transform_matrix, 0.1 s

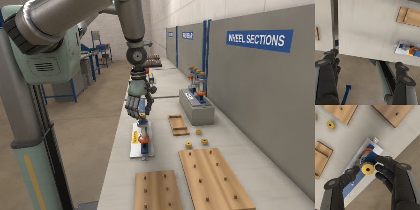R 385 -171 178, 1 0 -100, -81 -58 -1, 36, tips 0 -28 145, 23 26 146, 0 26 146, -23 26 146. L 425 331 302, 1 0 -100, 0 -100 0, 126, tips 0 76 145, 23 -74 147, 0 -74 147, -23 -74 147. Base. Camera 332 -915 488, 15 93 -35, 98 -17 -5
right matrix: 0.579 -0.815 0.009 0.385 -0.815 -0.580 -0.002 -0.171 0.007 -0.006 -1.000 0.178; gripper: 0.036; thumb: 0.000 -0.028 0.145; index: 0.023 0.026 0.146; middle: 0.000 0.026 0.146; ring: -0.023 0.026 0.146
left matrix: 1.000 0.001 0.005 0.425 0.001 -1.000 0.002 0.331 0.005 -0.002 -1.000 0.302; gripper: 0.126; thumb: 0.000 0.076 0.145; index: 0.023 -0.074 0.147; middle: 0.000 -0.074 0.147; ring: -0.023 -0.074 0.147
base: 0.000 0.000 0.000

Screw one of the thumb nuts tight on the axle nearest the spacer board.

right matrix: 0.890 -0.455 0.011 0.385 -0.455 -0.890 -0.003 -0.170 0.011 -0.002 -1.000 0.177
left matrix: 1.000 0.001 0.004 0.425 0.001 -1.000 0.002 0.331 0.004 -0.002 -1.000 0.301
